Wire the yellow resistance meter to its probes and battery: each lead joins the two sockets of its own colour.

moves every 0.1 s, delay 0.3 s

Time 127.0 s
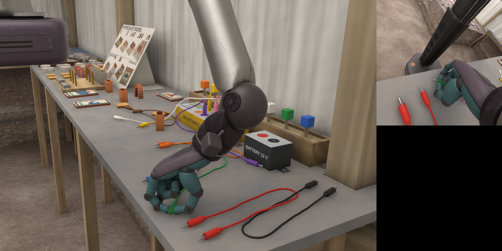C518 R495596391498600494404500529000t518536605i519556607m507545563r490542556l478542551e502478443

Rt500499500i500501500r500499500
Rt500497500i500503500r500499500
Rt500495500i500505500
Rt500493501i499507500m500499505r500499504l500499503
Rt500497500i499505500m500498507
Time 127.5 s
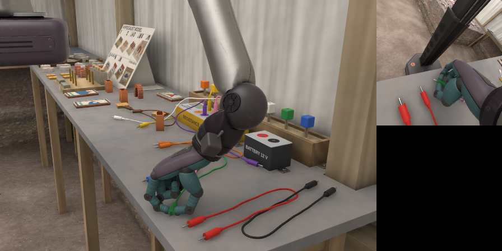C518 R495596391498600494404500529003t518534606i519558608m507545563r490542556l478542551e502478443

Rm500498508r500499507l501498506
R499499500499500500500m499500506l501499503
R500499502494500502500m499501504r500500504e499501511
R500499503488500504500r500500502l500500502
R501500505483500505500r500500502
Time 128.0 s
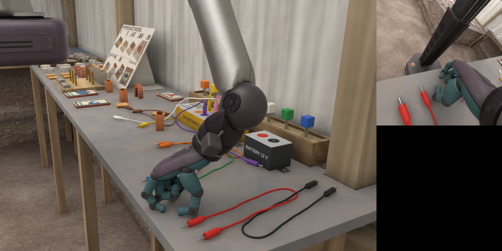C518 R495596391498600494404500529010t518529606i518565608m507543571r490540562l478540555e502478443

R500500505480500506500m500500501
R500500505479500506500l500500502
R500500505479500506500
R500501505480500506500
R501503505483500505500
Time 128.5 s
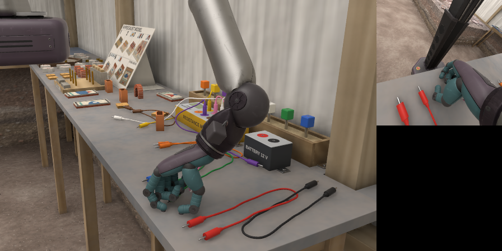C518 R495596392493597475404500529010t518529606i518565608m506543574r490540566l478539558e500483455

R501504503488500503500r500500501l501500500
R501506501
Rr500500503
hold
hold
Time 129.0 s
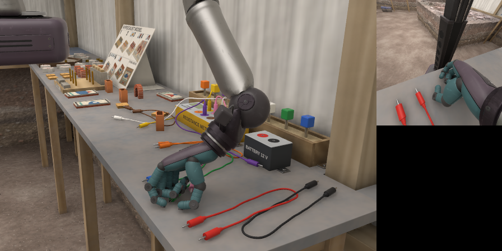C518 R494594393486587453404500528010t518529606i518565608m506543574r490540564l479539559e497490465

R501500502
R502494505499502500500r501499504
R504492512499505500500
R504492518500507499500
R505495523502509499500r500500499
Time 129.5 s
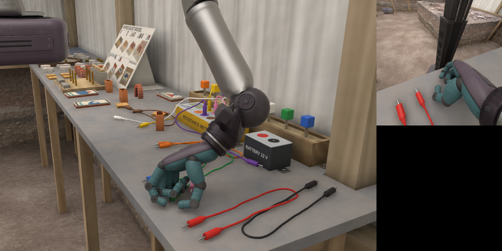C518 R495594394486587454404500529010t518529606i518565608m506543574r490540567l479539559e497489466

R505497526503509499500r499501498
R506499525503509499500
R506499523502508498500
R504499516
R502500509501503499500
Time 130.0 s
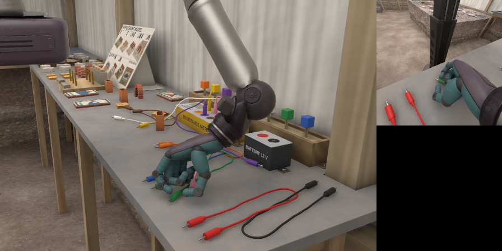C518 R497592404482589458408500540010t518529606i518565608m506543574r490540567l479539559e496486467

hold
R499500500
hold
hold
R495503494502497499500
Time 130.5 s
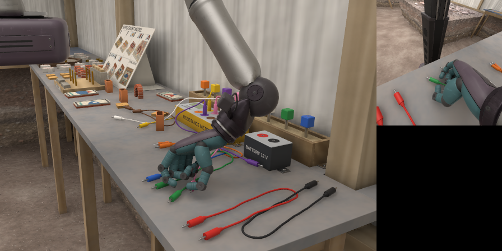C518 R498592407481589459410501544010t518529606i518565608m506543574r490540566l479539559e496485467

R492506490504495499500
R491510489504495499500
R493512492
R497510496
hold
hold
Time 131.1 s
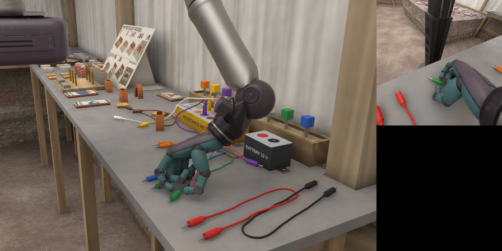C518 R496594405483591462408500540010t518529606i518565608m506543574r490540566l479539559e497486466

hold
Rt500504501i500495501
hold
Ri500495500
Rt499503500i500495500
Ri500495500
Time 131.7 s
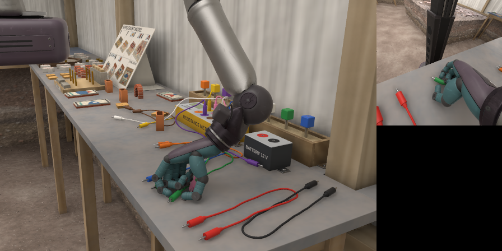C518 R496596404484591462408500539006t518532606i518562608m506543574r490540566l479539559e497487465

Rt499498500i500495500
Rt499501499i500497499
Rt501510495i502491495m500500498r500500497l500500498
Rt502518490i504485490m500500497
Rt502519489i504484489m500500497r500500497l501500497
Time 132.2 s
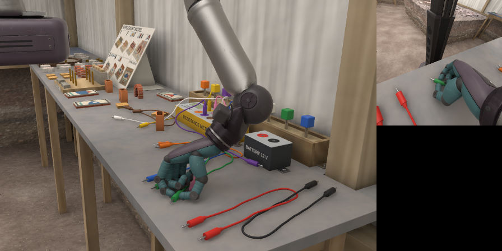C518 R496596404484591462408500539002t518533606i518557608m506543574r490540566l479539559e497487465

R499497500t502519489i504482489m500500497r500500497
R499490500501500500500m500500497r500500497l501501498
R498482499503500499500m500500497r500500497l500500498
R499474499507500497500t501515491i503485490m500500497r500500497l500500498e501469493
R499476499508500496500t501511494i502489493m500500497l500500498
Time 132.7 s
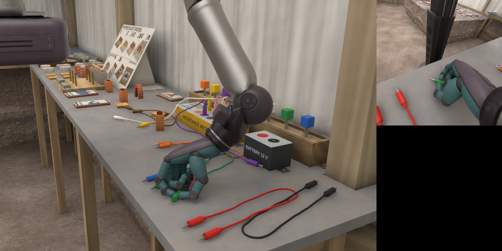C518 R496596404484591462408500539000t518536605i519556607m506543570r490540562l479540556e497486465

R499484499t501508496i502492495m500500497r500501497l500501498
R499493500m500500497l500501498
Ri497492495r500501498l500501498
R499499500m500501498r500501498
hold
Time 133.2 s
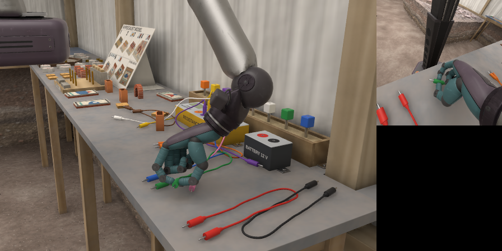C518 R496588404487594469408500539000t517535606i521556607m506544565r490541558l478541552e497477463

hold
Rm500501500r500502499l500501500
hold
R500497501501500499500
R501486504506500498500
